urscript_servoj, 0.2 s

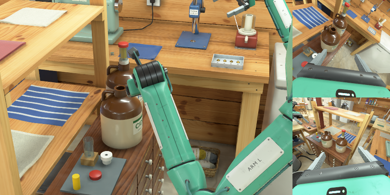R joints -11 45 66 120 -78 89 -45, 393 -543 436, 80 48 -36, 59 -76 28, 110. L joints 40 25 -28 115 -110 81 -2, 567 46 323, 25 -76 -60, -87 -45 21, 94. Torso joints 756. Base. Camera 268 1175 928, 22 -85 -48, -97 -25 0
servoj([-0.1888, 0.7780, 1.1446, 2.0912, -1.3595, 1.5543, -0.7792]) # right
rq_move(0) # right
servoj([0.6896, 0.4429, -0.4960, 2.0155, -1.9213, 1.4091, -0.0275]) # left
rq_move(37) # left
set_torso([0.756])
set_base([0.000, 0.000, 0.0000])

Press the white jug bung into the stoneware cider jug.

servoj([0.6724, 0.4286, -0.5581, 1.9730, -2.1000, 1.3896, 0.0792]) # left
rq_move(46) # left
set_base([0.000, 0.000, -0.0003])
